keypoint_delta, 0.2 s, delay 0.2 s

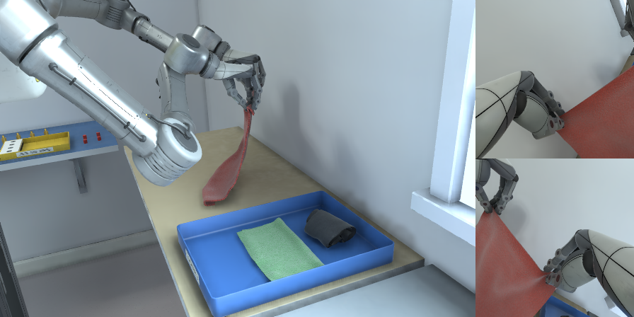R 16 280 1112, 32 94 11, 89 -34 30, 0, tips 17 39 135, 28 54 136, 9 55 137, -11 51 132. L 44 283 1326, 33 94 -7, -92 33 20, 1, tips 16 -34 134, 25 -50 134, 5 -52 136, -11 -51 131. Base. Camera 571, -2 37 93, 100 6 0

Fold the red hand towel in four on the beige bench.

R485416496529490508527485507t504532486i492484493m497487493r500500500 L484417504534486492524485494t503472489i495514494m500510495r500500500
